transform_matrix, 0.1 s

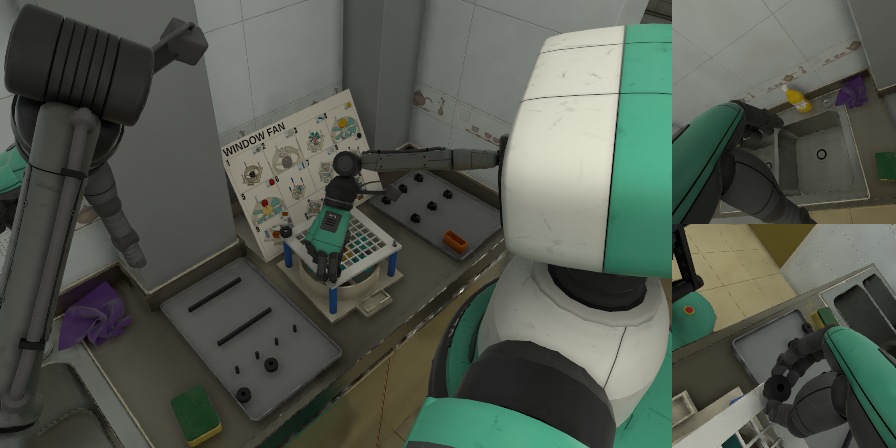R 405 -260 923, 1 1 -100, -13 99 1, 20, tips 15 30 124, 24 66 125, 6 64 125, -10 43 56, -22 42 51. L 424 172 1387, 0 0 -100, -100 0 0, 96, tips 15 12 123, 21 -106 124, 4 -106 125, -13 -107 122, -28 -104 102. Base. Camera 59 356 1719, 35 -64 -69, -87 -49 1
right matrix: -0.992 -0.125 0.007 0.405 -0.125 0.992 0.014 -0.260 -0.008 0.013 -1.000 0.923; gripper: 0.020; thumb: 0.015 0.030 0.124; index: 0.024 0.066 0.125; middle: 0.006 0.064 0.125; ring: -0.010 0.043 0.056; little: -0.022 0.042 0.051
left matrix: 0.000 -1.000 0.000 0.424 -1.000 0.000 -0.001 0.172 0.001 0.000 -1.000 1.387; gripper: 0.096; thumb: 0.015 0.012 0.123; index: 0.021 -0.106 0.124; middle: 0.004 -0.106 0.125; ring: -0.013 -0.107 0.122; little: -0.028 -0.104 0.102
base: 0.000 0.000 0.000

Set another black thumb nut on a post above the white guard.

right matrix: -0.992 -0.126 0.007 0.405 -0.126 0.992 0.013 -0.259 -0.008 0.012 -1.000 0.917; gripper: 0.006; thumb: 0.016 0.040 0.122; index: 0.023 0.060 0.124; middle: 0.007 0.061 0.123; ring: -0.011 0.043 0.056; little: -0.021 0.041 0.051
left matrix: 0.000 -1.000 0.000 0.424 -1.000 0.000 -0.002 0.172 0.002 0.000 -1.000 1.387
